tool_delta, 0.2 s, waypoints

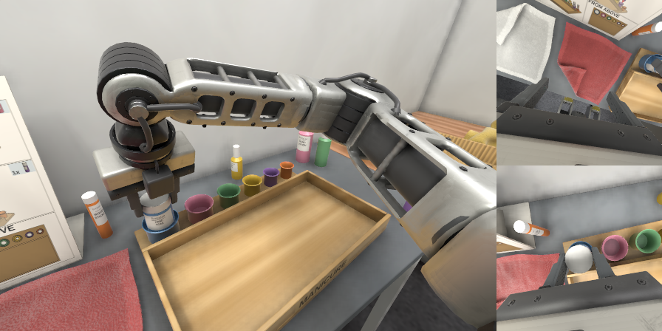R -153 238 282, -21 93 28, 80 0 60, 45. L -287 125 74, 0 100 0, 77 0 64, 110. Base. Head -31 31. Camera 325, 0 51 86, 100 0 0

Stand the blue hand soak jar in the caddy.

R499500502500500500497 L500500500
